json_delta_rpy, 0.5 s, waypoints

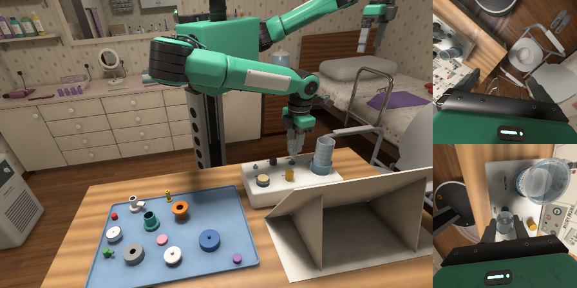R 568 -118 152, 0 0 -100, 92 -39 0, 38. L 597 213 414, 0 0 -100, 0 100 0, 110. Base. Camera 927 -697 579, -69 49 -53, 62 78 -8

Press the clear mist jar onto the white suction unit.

{"right": {"position": {"x": -1.0, "y": -0.9, "z": -20.1}, "grip": 0.25}, "left": {"position": {"x": 0.0, "y": 0.1, "z": 0.0}, "rotation": {"roll": 0.0, "pitch": -0.1, "yaw": 0.0}}}
